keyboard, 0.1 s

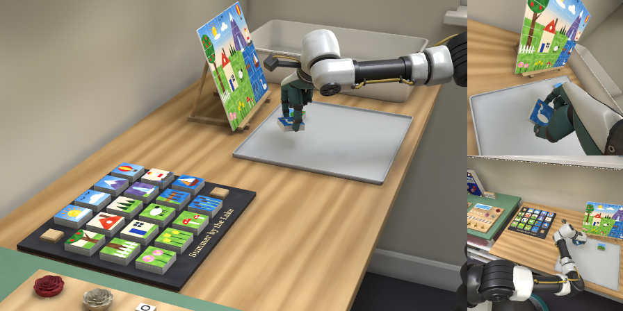R 151 619 1548, 0 100 0, -26 0 96, 30, tips 15 16 124, 15 77 126, 6 45 64, -10 43 57, -22 42 52. Base. Camera 686, 1 42 91, 100 -3 0

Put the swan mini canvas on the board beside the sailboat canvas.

> a15 s26 q5 x15
